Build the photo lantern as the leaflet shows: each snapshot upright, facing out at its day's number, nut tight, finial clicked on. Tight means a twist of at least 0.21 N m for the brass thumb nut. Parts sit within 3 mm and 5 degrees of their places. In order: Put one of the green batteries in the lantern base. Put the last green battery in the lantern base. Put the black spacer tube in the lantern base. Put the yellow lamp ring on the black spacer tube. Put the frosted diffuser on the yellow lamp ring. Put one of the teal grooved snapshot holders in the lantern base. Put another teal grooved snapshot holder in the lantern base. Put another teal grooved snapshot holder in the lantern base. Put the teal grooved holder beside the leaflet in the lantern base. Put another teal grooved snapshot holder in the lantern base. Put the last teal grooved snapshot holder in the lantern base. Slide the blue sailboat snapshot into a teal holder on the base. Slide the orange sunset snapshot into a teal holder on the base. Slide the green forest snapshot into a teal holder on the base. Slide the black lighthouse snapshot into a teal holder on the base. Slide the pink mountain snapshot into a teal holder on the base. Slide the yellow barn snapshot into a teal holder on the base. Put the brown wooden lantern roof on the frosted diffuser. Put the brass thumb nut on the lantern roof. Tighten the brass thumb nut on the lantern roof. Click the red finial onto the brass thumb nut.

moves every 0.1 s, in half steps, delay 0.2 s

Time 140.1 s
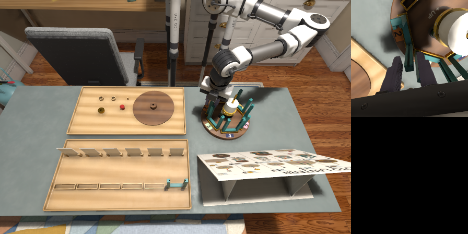C558 R541653357501600503590500456021e621592398

R500494500
R500486500
R500474500
R500462500
R500442498500496500500
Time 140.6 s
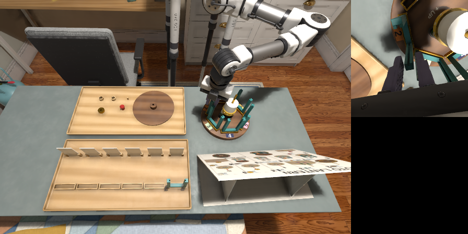C558 R541651357501600503590500456021e621591398

R498426494500492498503
R489420476500474496500
R475424455498452494500
R464448433498440492500
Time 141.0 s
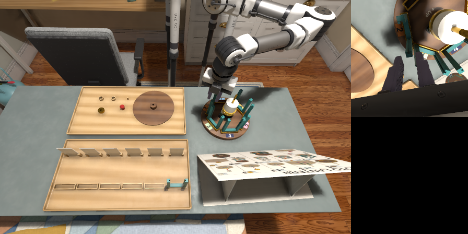C558 R541640357502600503591500458021e620585398

R456476419496436492500
R452500411496436492500
R452510409494438492503
R452514409492438492500
